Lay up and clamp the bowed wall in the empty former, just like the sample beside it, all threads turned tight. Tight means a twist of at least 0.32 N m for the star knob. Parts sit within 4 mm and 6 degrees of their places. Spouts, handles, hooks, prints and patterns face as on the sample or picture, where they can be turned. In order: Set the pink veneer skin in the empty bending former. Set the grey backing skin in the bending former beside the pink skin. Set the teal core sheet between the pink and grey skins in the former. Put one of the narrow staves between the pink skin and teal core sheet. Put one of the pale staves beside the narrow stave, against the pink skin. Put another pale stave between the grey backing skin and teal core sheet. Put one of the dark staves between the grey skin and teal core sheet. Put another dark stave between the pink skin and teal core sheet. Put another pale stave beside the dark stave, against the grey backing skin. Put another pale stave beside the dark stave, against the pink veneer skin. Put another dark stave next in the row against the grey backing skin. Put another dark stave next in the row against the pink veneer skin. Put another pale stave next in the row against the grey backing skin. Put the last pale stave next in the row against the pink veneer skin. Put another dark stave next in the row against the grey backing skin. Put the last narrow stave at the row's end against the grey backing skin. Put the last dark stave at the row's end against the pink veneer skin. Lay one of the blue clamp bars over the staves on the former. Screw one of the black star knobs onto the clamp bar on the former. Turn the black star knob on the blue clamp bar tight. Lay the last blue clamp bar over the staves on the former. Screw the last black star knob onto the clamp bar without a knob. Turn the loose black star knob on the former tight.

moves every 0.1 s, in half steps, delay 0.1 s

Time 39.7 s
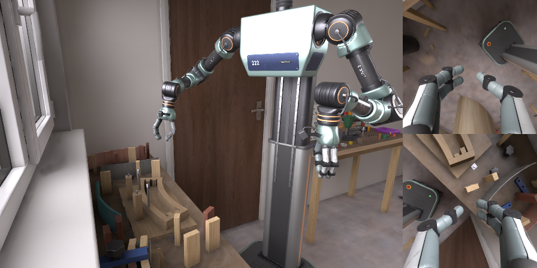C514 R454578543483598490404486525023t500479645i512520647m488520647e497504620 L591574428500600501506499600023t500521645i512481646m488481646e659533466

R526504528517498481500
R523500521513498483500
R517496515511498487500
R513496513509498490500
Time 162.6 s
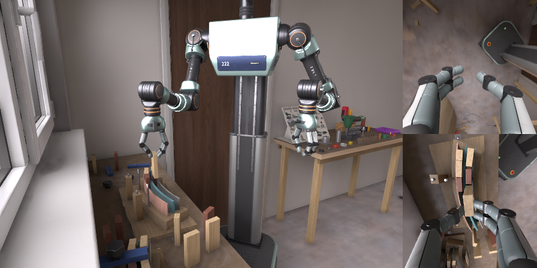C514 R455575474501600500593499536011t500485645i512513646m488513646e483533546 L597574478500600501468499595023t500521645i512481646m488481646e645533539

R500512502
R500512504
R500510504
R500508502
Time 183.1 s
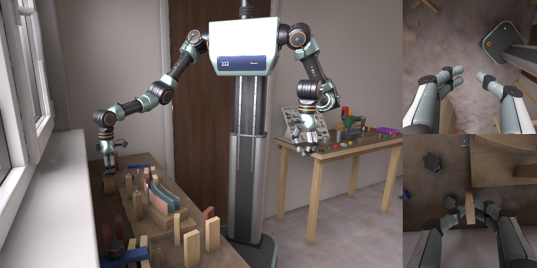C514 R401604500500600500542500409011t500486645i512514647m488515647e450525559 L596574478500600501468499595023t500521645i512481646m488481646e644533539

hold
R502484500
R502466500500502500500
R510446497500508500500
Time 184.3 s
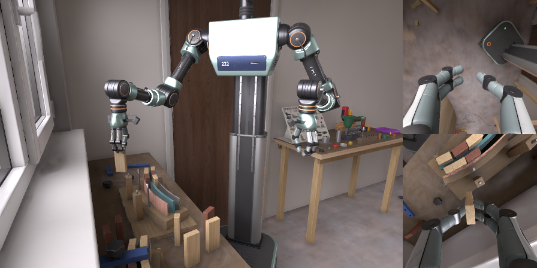C514 R422572486499600499478499402011t500486645i512514647m488514646e456528557 L596574478500600501468499595023t500521645i512481646m488481646e644533539

R577464450498572498500
R581486449500574500500
R585502445500578500500
R579520451498572500500
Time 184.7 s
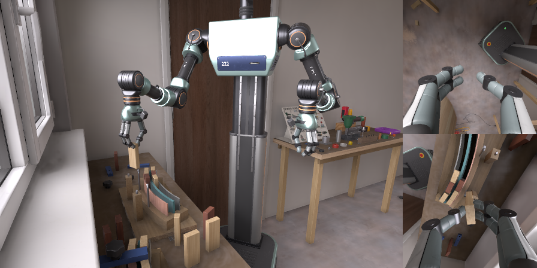C514 R438565475498600499433498426011t500486645i512514647m488514646e468529547 L596574478500600501468499595023t500521645i512481646m488481646e644533539

R567534458498560500500
R544538475498542500500
R523528487498524502500
R508516496
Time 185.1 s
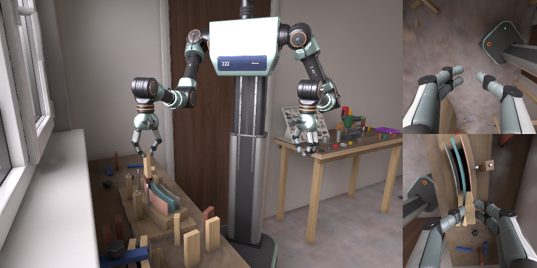C514 R450572467498600499410498456011t500486645i512514647m488514646e479529540 L597574478500600501468499595023t500521645i512481646m488481646e644533539

R502506500500502500500
hold
hold
hold
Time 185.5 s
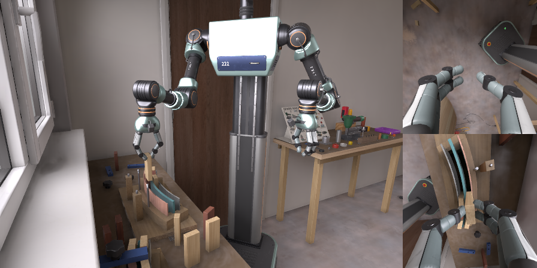C514 R450574467498600499409497458011t500486645i512514647m488514646e481529540 L597574478500600501468499595023t500521645i512481646m488481646e645533539

R502500504500502500500
R502504504500504498500
R502508504500504498500
R500508504
R500510502
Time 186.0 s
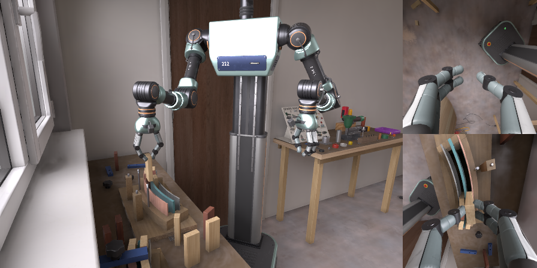C514 R451575467498600499408498460011t500486645i512514647m488514646e480529540 L597574478500600501468499595023t500521645i512481646m488481646e645533539

R500510502
R500510502
R500510504
R500510504
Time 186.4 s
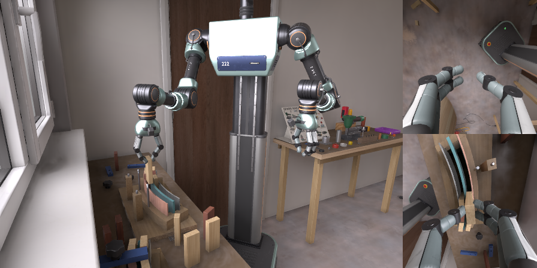C514 R451577467498600499408498460011t500486645i512514647m488514646e481530541 L597574478500600501468499595023t500521645i512481646m488481646e645533539

R500510502
R500510502
R500510502
hold
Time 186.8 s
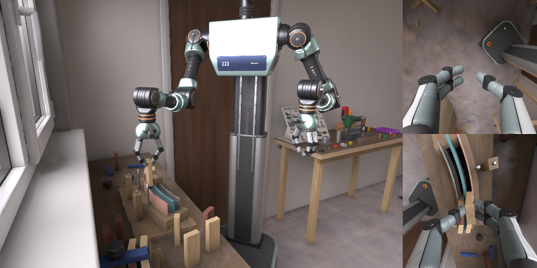C514 R450580467498600499408498460011t500486645i512514647m488514646e481530541 L597574478500600501468499595023t500521645i512481646m488481646e645533539

hold
hold
R500508502
R500520502
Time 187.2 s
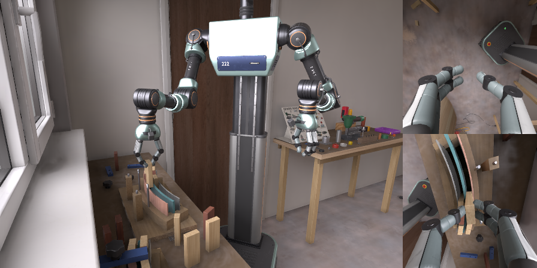C514 R451581467498600499408498460011t500486645i512514647m488514646e481530541 L597574478500600501468499595023t500521645i512481646m488481646e645533539

R500540504
R500556502
R500566504
R500564502
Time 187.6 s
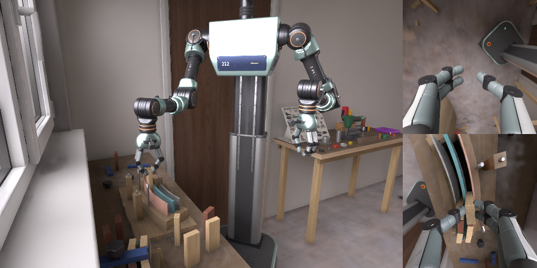C514 R451590467499600500408499461011t500486645i512514647m488514646e481530541 L597574478500600501468499595023t500521645i512481646m488481646e645533539

R500548504
R500528502
R500512502
R500502502
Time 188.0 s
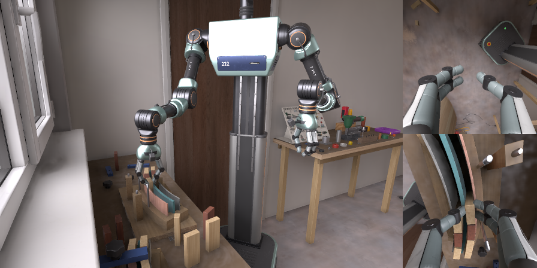C514 R450600467498600500408498461011t500486645i512514646m488514646e480530541 L597574478500600501468499595023t500521645i512481646m488481646e645533539

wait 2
Rt500512495i500489496m500490496
Rt500504499i500496499m500496499
Rt500499500i500501500m500501500
Rt500498500i500502500m500502500
Rt500497500i500503500m500503500
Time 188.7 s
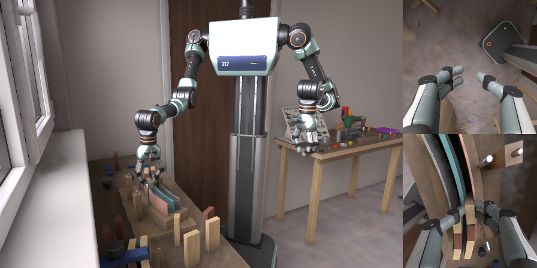C514 R450599467498600499408498461014t500484646i512515647m488515647e480530541 L597574478500600501468499595023t500521645i512481646m488481646e644533539

Ri500503500m500503500
hold
Rt500499500i500502500
Rt500499500
Rt500499500
Rt500499500
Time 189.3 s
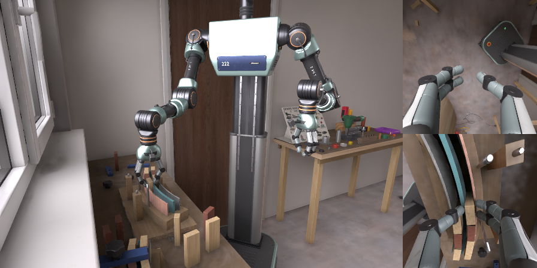C514 R450600467498600499408498461021t500481646i512518647m488519647e480530541 L597574478500600501468499595023t500521645i512481646m488481646e645533539

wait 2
R500486502
R498470504t500496500i500504500m500504500
R493454510
R487446517
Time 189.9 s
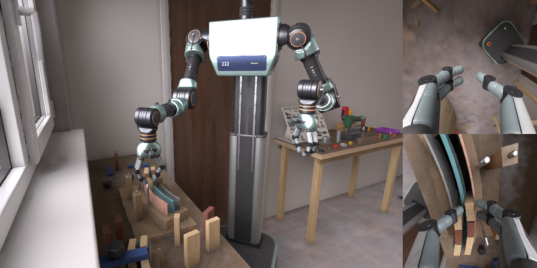C514 R450596467498600499408498460024t500479646i512520647m488520647e480530541 L597574478500600501468499595023t500521645i512481646m488481646e645533539

R470448536500498500500
R453460557500496500500
R433478578500494500500
R421492592500494498500
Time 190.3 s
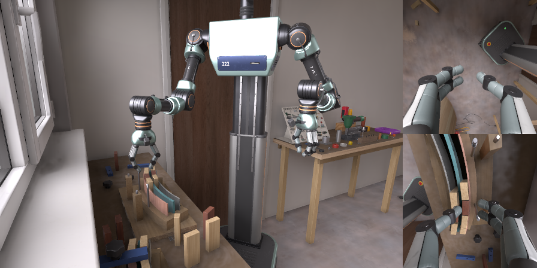C514 R443587475498600499409498459029t500476646i512522647m488523647e477533548 L597574478499600501468499595023t500521645i512481646m488481646e645533539

R412504601502494498500
R412512599502494498500
R412516599500492498500
R412516601500492500500
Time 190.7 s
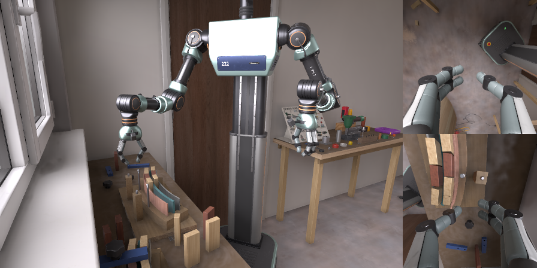C514 R425588495499600500411499455029t500476646i512522647m488523647e463534564 L596574478500600501468499595023t500521645i512481646m488481646e645533539

R414516601500494500500
R416516599502494500500
R423514592502494498500
R431510578500494500500
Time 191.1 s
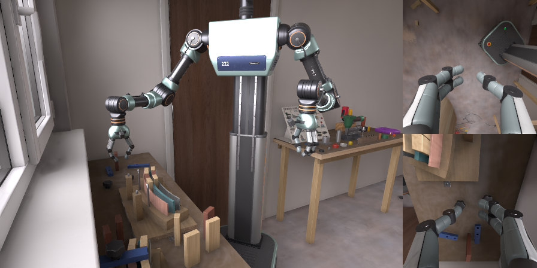C514 R408592515500600500413500450029t500476646i512522647m488523647e449529582 L596574478500600501468499595023t500521645i512481646m488481646e645533539

R451508557
R470504536500498500500
R489500515
hold
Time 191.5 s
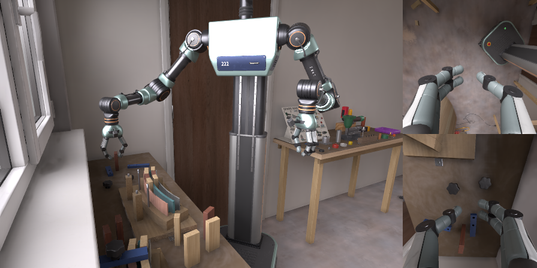C514 R398594525500600500414500448029t500476646i512522647m488523647e443524590 L596574478500600501468499595023t500521645i512481646m488481646e644533539

hold
hold
hold
R504498502
R504498500
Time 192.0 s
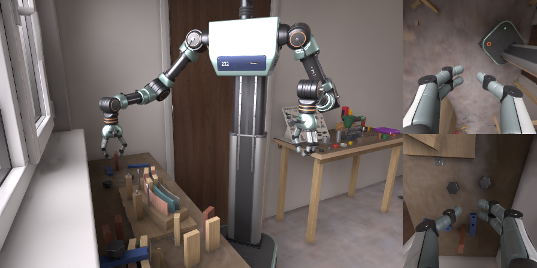C514 R398594525500600500414500448029t500476646i512522647m488523647e442523590 L596574478500600501468499595023t500521645i512481646m488481646e644533539

hold
hold
hold
R502498502 B499504495
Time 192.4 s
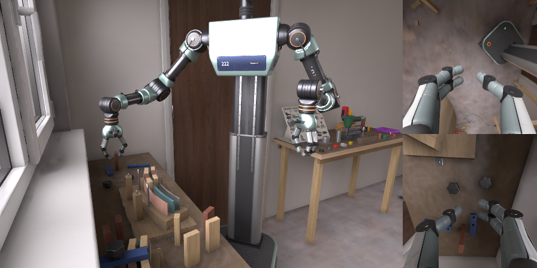C514 R398594525500600500414500448029t500476646i512522647m488523647e443524590 L596574478500600501468499595023t500521645i512481646m488481646e644533539

B496513482
B493523466
B492528459
B494522468
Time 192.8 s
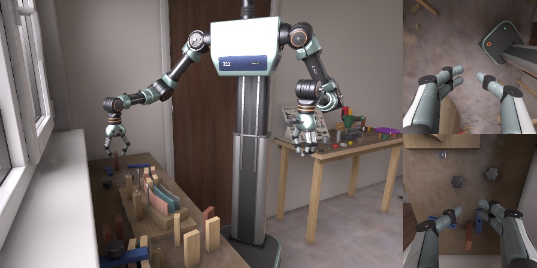C514 R401594535501600500411501454029t500476646i512522647m488523647e448524595 L595574475500600500474500596023t500521645i512481646m488481646e647533534

hold
hold
hold
hold
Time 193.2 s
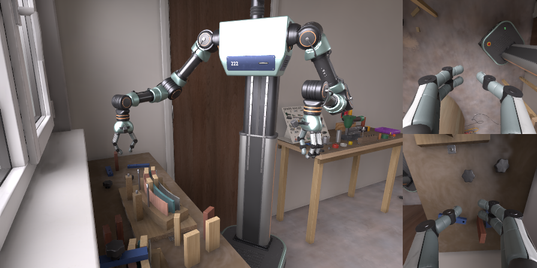C514 R406593540500600500410500457029t500476646i512522647m488523647e455524600 L598574473499600501477499597023t500521645i512481646m488481646e651533528

hold
hold
hold
hold
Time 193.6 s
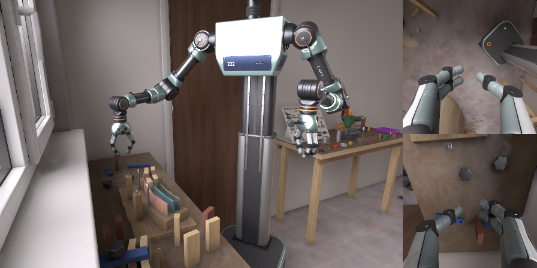C514 R404594540500600500410500457029t500476646i512522647m488523647e455523601 L596574473500600500477500597023t500521645i512481646m488481646e650533529

hold
hold
R489502515500502500500
R478500533500504500500
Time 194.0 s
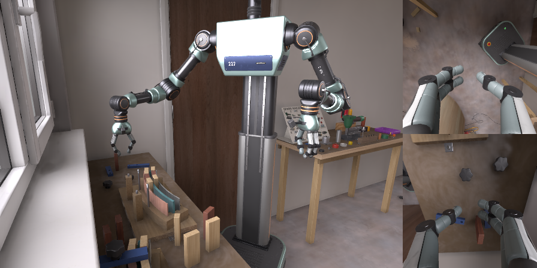C514 R404594540500600500410500457029t500476646i512522647m488523647e455524600 L596574473500600501477499597023t500521645i512481646m488481646e650533529

R458500564500508500500
R439502587500510500500
R426506602500512500500
R430506596500512500500
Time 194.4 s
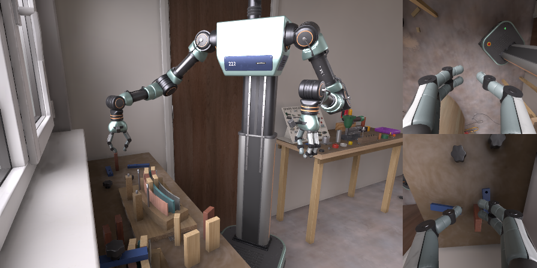C514 R394595554500600500407501463029t500476646i512522647m488523647e451518606 L597574473500600501477499597023t500521645i512481646m488481646e650533529

R445504577500510502500
R465500548
R487500521500502500500
hold
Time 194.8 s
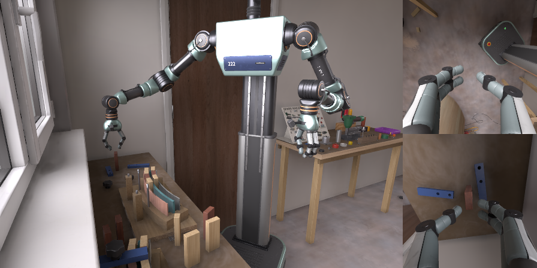C514 R383596568500600500405500468029t500476646i512522647m488523647e447513609 L596574473500600501477499597023t500521645i512481646m488481646e650533529

hold
hold
R504504500500500502500
R506512500
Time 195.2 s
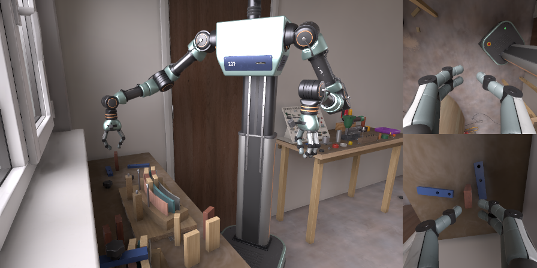C514 R383596568500600500405500468029t500476646i512522647m488523647e446512609 L596574473500600501477499597023t500521645i512481646m488481646e650533529

R508524500
R506530500t500501500i500499500
R506528500t500505499i500496499m500496499
R502518500t500503500i500497500m500497500
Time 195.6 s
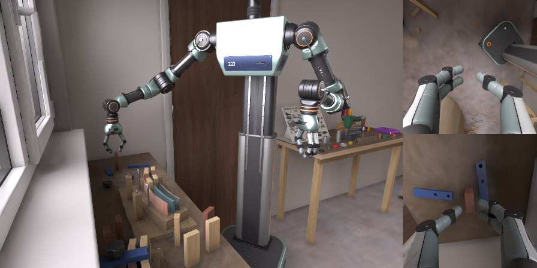C514 R384602568500600500405500468028t500477646i512522647m488523647e448515607 L596574473500600501477499597023t500521645i512481646m488481646e650533529

R502508500t500506498i500495499m500495499
Rt500500501i500500501m500501500
Rt500499500i500501500m500500501
Rt500502501i500497501m500497501
Rt500505500i500495500
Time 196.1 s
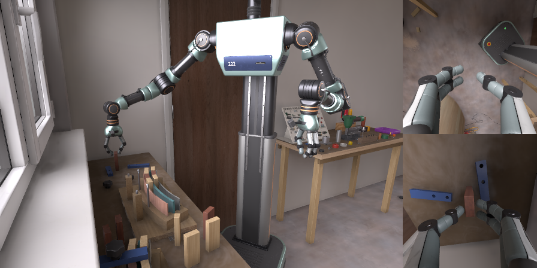C514 R384604567500600500405500468022t500480645i512519647m488520646e448516605 L596574473500600501477499597023t500521645i512481646m488481646e650533529

Rm500494500
Rt500505500i500494500m500494500
Rt500500499i500499500m500494500
Rt500506498i500495498m500495498
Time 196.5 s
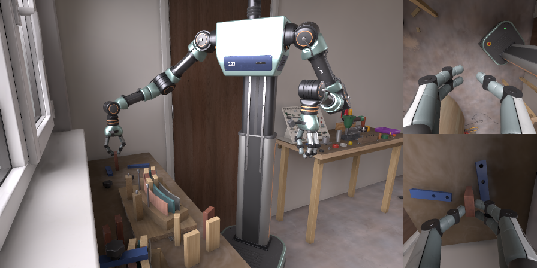C514 R384604567500600500405500468014t500484646i512515647m488515647e448516605 L596574473500600501477499597023t500521645i512481646m488481646e650533529

Rt500513495i500490496m500491496
Rt500519492i500487494m500488494
hold
Ri500486494m500487494
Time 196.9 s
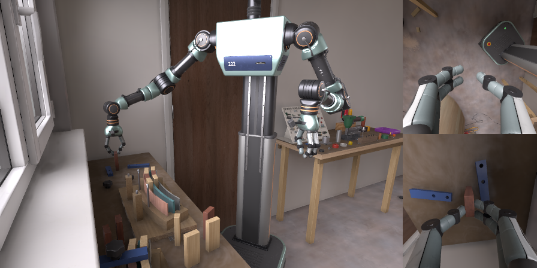C514 R384604567500600500405500468011t500485645i512514647m488514647e448516605 L596574473500600501477499597023t500521645i512481646m488481646e650533529

hold
hold
R504484498500496500500
R508470492500492500500
